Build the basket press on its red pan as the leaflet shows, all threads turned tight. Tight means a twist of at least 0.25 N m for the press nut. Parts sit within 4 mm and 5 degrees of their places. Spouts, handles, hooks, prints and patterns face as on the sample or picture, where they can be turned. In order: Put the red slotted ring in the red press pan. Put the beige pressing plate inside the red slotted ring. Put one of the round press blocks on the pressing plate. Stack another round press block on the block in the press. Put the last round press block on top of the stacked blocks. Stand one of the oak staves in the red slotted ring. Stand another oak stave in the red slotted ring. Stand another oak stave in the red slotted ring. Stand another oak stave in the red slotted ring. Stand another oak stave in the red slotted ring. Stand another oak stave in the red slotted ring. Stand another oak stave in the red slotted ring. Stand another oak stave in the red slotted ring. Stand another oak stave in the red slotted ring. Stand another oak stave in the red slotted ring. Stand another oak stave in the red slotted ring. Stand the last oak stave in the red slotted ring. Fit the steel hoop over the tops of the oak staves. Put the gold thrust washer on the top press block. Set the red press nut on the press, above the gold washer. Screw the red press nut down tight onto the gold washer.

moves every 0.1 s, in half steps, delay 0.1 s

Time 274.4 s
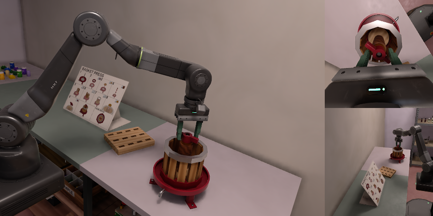C522 R535605441499600500402499479056e447517443

R496450498500500500540
R490434499500500500540
R478422498500500500540
R456428498500500500540
R436446497500500500540
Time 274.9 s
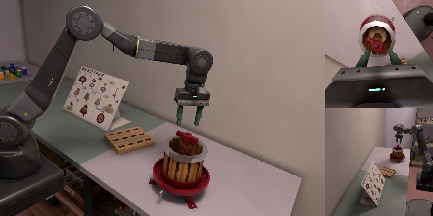C522 R532589441499600500402500479068e442513443

R421460496500500500531
R415468497
R421474496
R435478495
R454484498
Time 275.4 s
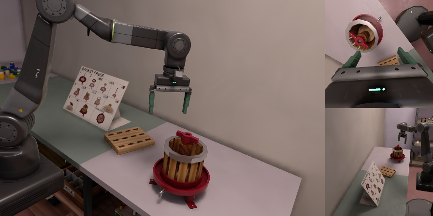C522 R512580440500600500402500479110e423503440

R470490498
hold
R494498500
hold
hold
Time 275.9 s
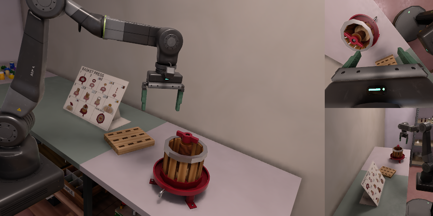C522 R507578439499600500402499479110e417500439

R498498500
hold
hold
hold
hold
